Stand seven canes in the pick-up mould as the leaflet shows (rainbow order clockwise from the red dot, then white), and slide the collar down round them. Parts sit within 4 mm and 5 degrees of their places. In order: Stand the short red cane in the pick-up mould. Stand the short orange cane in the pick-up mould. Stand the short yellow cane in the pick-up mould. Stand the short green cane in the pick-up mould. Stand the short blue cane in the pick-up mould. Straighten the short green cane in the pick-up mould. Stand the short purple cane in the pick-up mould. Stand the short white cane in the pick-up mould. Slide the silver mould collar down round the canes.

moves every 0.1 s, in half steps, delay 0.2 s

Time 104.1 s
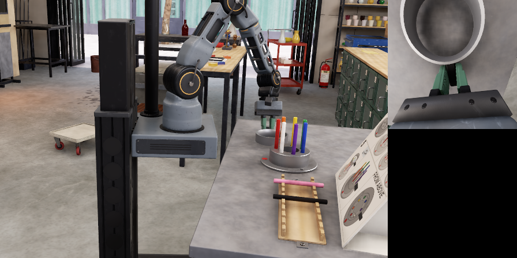C517 R570619644501595470400500498017e526503638

R483452478497528501500
R487462476499534502500
R491466476499538502500
R491470476497538501500
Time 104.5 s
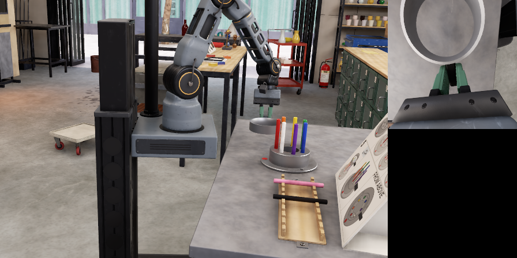C517 R566608640495595470401500516017e517498632

R492474474498536499500
R493476472500536500500
R492476471499538502500
R494478471497538501500
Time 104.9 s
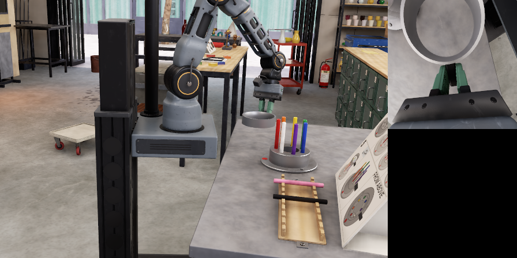C517 R564601634487595473410500543017e513496628

R494478471498538499500
R494480468500538500500
R494480468499536502500
R497482470499536502500
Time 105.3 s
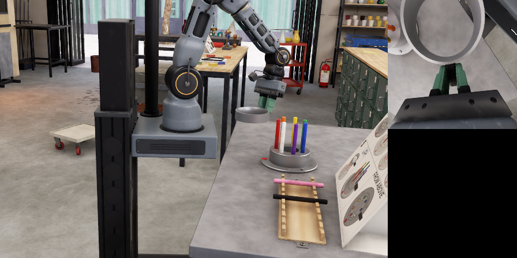C517 R563597628480595478426500568017e510495625

R497482470499538502500
R497482467499538502500
R498484466498536499500
R498486466498536499500
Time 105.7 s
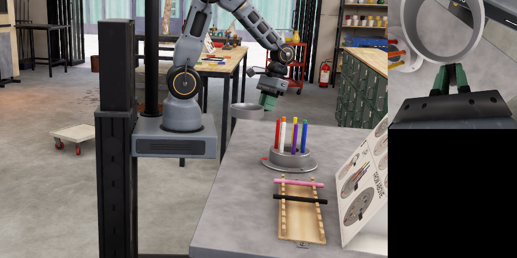C517 R562593621473595485449499586017e509494622

R497486467499538502500
R499486467499538502500
R499486467499536502500
R499486467499536502500
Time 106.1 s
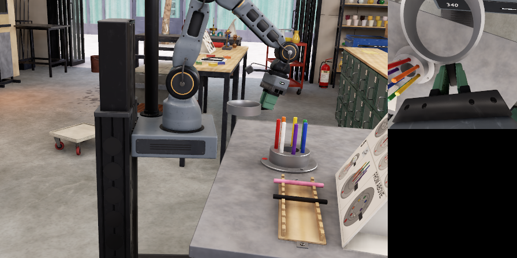C517 R561590614470595493475500597017e507494619

R499488467500538500500
R499488467500538500500
R500488465499536502500
R502490466499536502500
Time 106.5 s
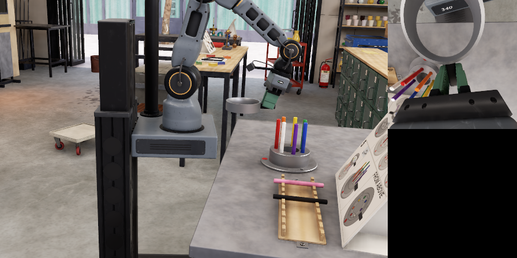C517 R561587606470595502504500600017e506494617

R502490466499538502500
R502490466500538500500
R502490466500536500500
R502492466499536502500
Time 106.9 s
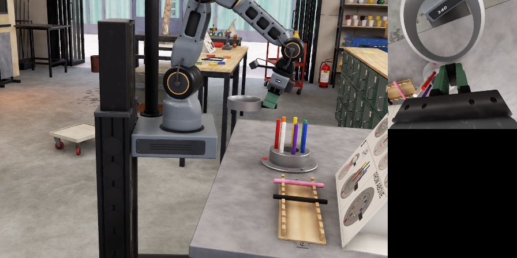C517 R561585599471595510532500595017e507494615

R503492464499538502500
R503492464500538500500
R503492464502538501500
R505494465502536501500
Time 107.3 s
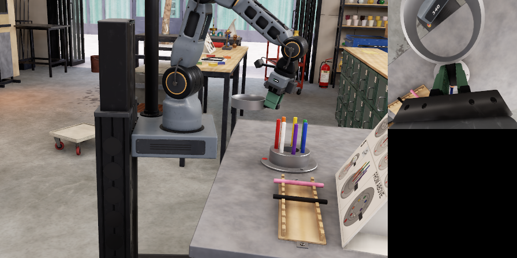C517 R562583591475595517558500582017e507494612

R506494464499536502500
R505494465499538502500
R505494465500538500500
R508496465500536500500
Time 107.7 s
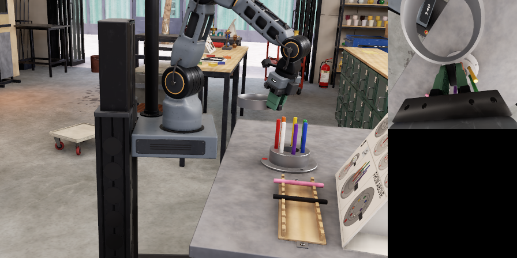C517 R563582583480595524579500562017e508495609

R508496465500536500500
R508496465500538500500
R509496463500538500500
R509498463500536500500
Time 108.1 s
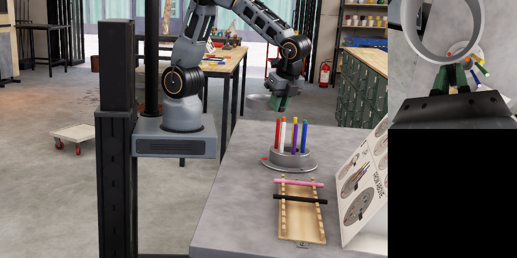C517 R564581576488595529593500537017e509496606

R509498463500536500500
R509498463500536500500
R512500461500536500500
R516504458500534500500
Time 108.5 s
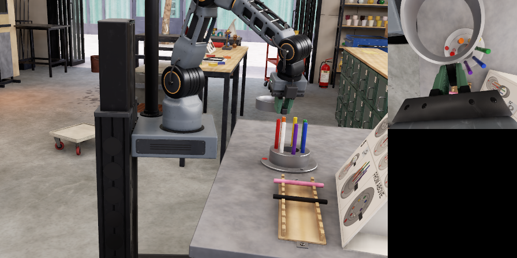C517 R566581567497595530600500509017e510497602

R520508451500528500500
R523512455502518501500
R524516468503508499500
R519512481501502498500
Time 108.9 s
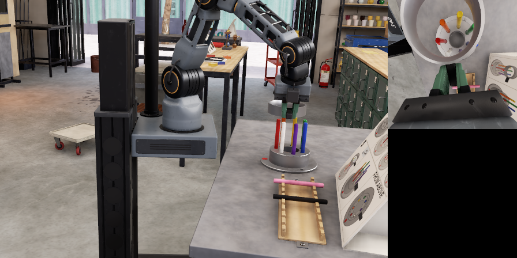C517 R570582558504595530599501485017e513499597

R509504494
hold
R500500500500500500500
hold
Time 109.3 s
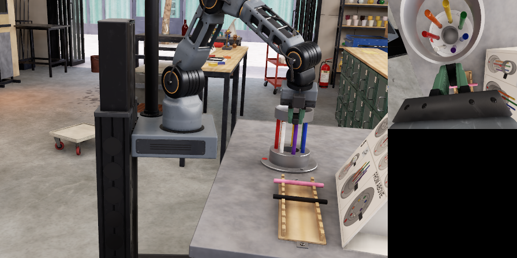C517 R573584554505595531599500483017e517502593

R499500502
R497504501
R497512501
R497522501
R500530500
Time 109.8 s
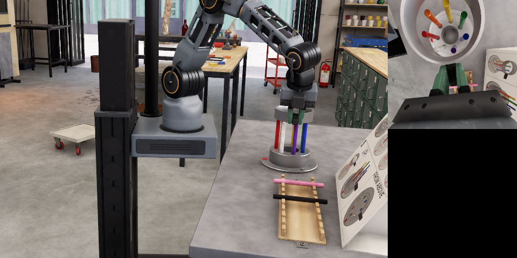C517 R573585554505595530599500483017e517502593

R500536500
R500542500
R499546502
R499544502
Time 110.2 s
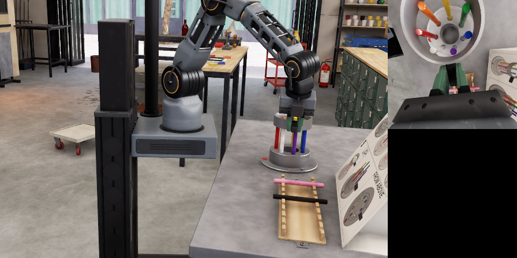C517 R573591554505595530599500483017e519503591

R500542500
R500540500
R499536502
R499530502
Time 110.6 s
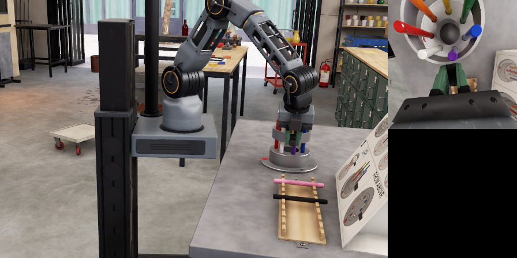C517 R573602554505595530599500483017e522506588

R500524500
R500516500
R500510500
R500506500
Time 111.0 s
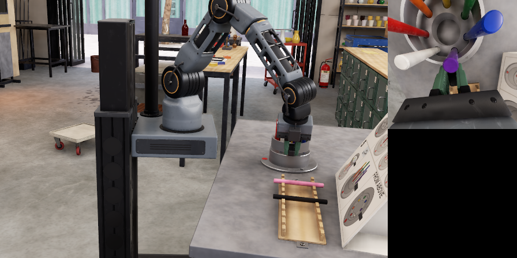C517 R573609554505595530599500483017e524509585

R500504500
R500504500
hold
hold
R500500500500500500500
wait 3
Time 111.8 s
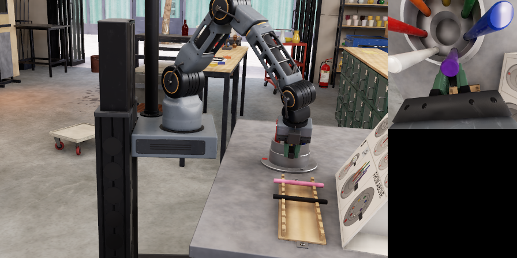C517 R573610554505595531599500483017e525509585

R500498500
hold
hold
hold
R500500500500500500516
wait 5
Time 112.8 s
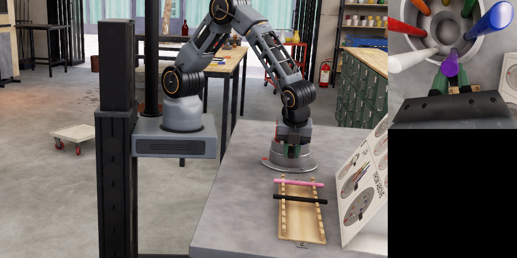C517 R573610554505595531599500483025e525509585

R500496500
R499484494
R497468486
R496452479
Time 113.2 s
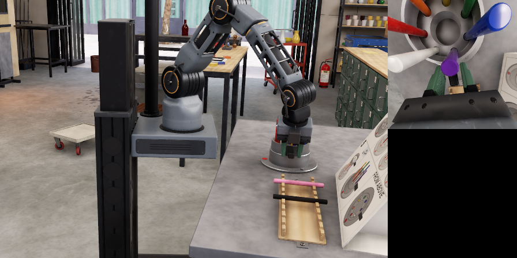C517 R573609554505595531599500483033e525509585

R496436472500500500526
R495426466
R495422462
R494426464
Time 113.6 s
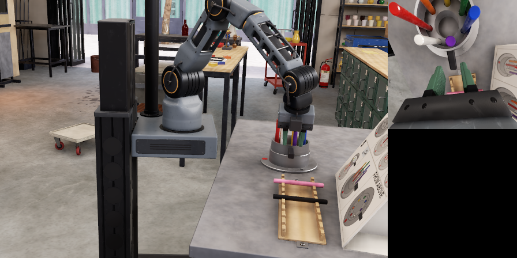C517 R572598549505595530599500483033e521506586

R495436466
R496448472
R496462479
R497480489
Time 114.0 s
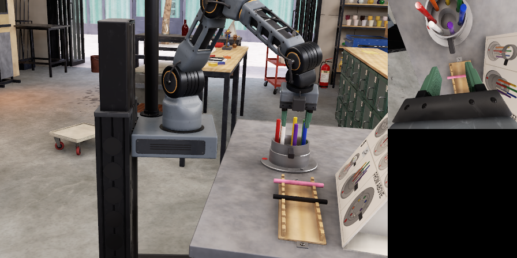C517 R571582541505595530599500483055e518505586

hold
hold
hold
hold
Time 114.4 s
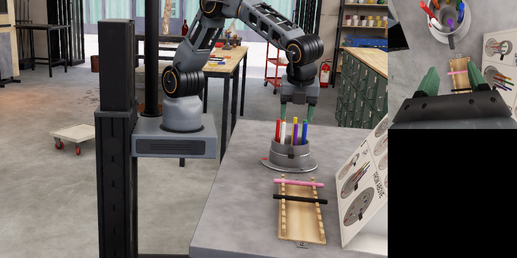C517 R570578539505595530599500483059e517505586

hold
hold
hold
hold
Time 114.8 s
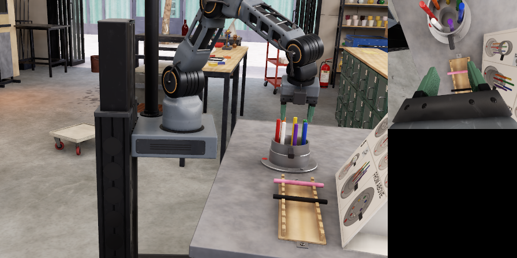C517 R570578539505595530599500483059e517505586

hold
hold
hold
hold
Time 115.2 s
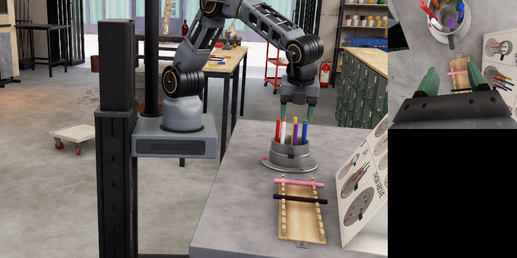C517 R570578539505595530599500483059e517505586

done
